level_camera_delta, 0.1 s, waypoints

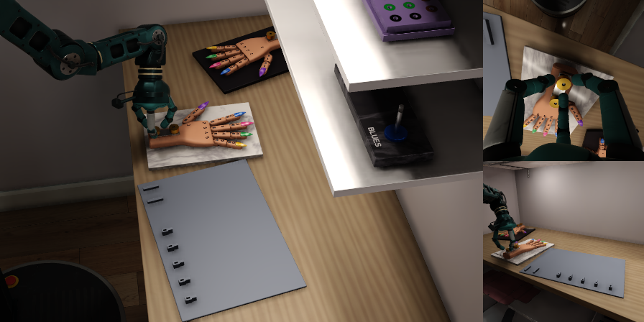R -219 1317 1398, 0 100 1, 1 -1 100, 32, tips 0 -25 152, 21 12 152, -21 12 152. Base. Camera 1389, 0 72 70, 100 0 0

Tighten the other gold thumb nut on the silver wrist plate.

R500500499499448500499t500500500i500500500m500500500 B500500500
